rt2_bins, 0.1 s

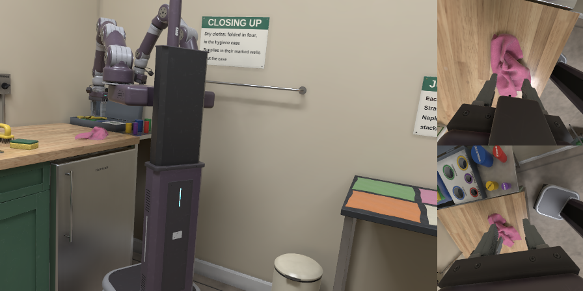R 448 -56 1154, 18 10 -98, -88 -43 -21, 54. L 503 123 1033, 1 0 -100, -89 -46 0, 55. Base. Camera -1436 775 1270, 78 -60 -18, -60 -80 9

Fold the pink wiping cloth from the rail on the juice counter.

0 128 128 128 128 128 128 110 119 133 131 128 128 128 101 128 128 128
